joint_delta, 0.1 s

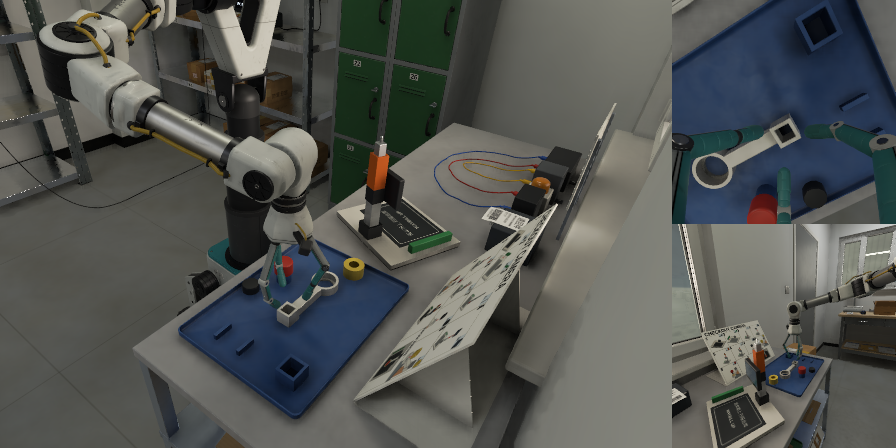R joints 72 58 -89 77 -97 74 -14, 554 -367 816, -1 0 -100, -82 -57 0, 52, tips 0 -33 200, 28 16 199, -28 16 200. Torso joints 398. Base. Camera 995 -804 1407, -50 65 -56, 77 64 6

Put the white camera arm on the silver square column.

R473484496473494468492501i500501501m499500501 B500500500
